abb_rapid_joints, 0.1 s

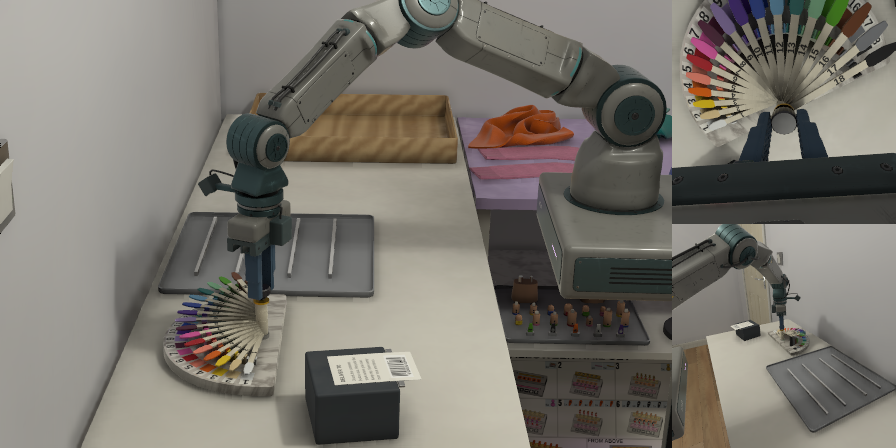R joints -8 60 38 71 -38 61 -108, 623 299 102, 0 0 -100, -37 -93 0, 26. Torso joints 534. Base. Camera 433 1792 806, 5 -93 -37, -100 -5 0
MoveAbsJ [-7.6,59.9,38.3,71.4,-38.0,60.9,-108.5], vmax, fine, tool0;
g_MoveTo 25.7;
Set_torso [533.7];
Set_base [0.0,0.0,0.0];

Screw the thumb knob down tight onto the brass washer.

MoveAbsJ [-10.6,58.3,32.3,71.1,-32.2,59.3,-83.1], vmax, fine, tool0;
g_MoveTo 0.1;
